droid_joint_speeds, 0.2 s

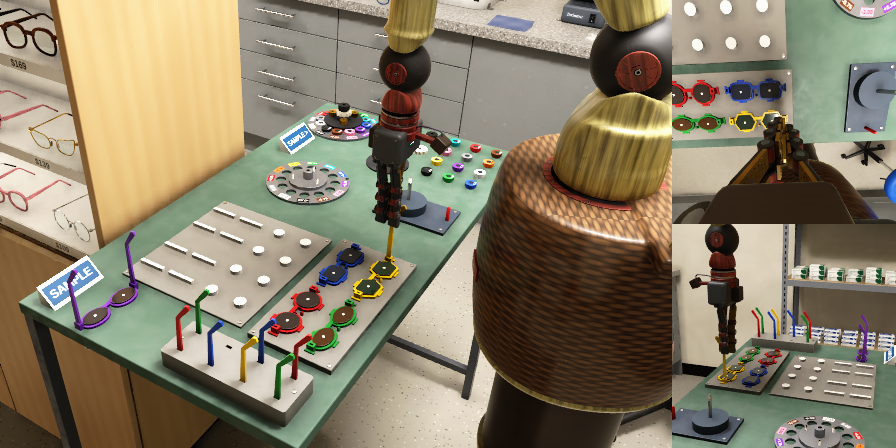R joints 17 24 18 136 4 2 4, 352 -95 107, 1 0 -100, -42 -91 0, 3. Torso joints 414. Base. Camera 378 920 754, 6 -83 -55, -100 -9 3

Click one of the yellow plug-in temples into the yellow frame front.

[0.00, 0.02, 0.12, -0.09, 0.10, -0.05, -0.11, 1.00, 0.000, 0.000, 0.000, 0.00]
